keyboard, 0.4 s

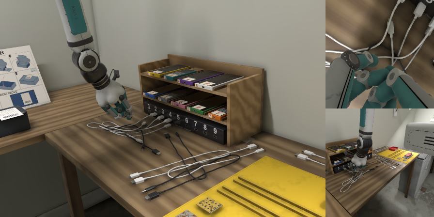R -163 402 1047, 35 89 29, 35 16 -92, 14, tips 0 -17 147, -21 7 90, 9 12 147, 14 4 115, 11 -7 116. Base. Camera 459, -2 34 94, 100 7 0

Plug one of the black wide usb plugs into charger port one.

> d4 f2 w1 q2 x1 thumb 0 1 -1
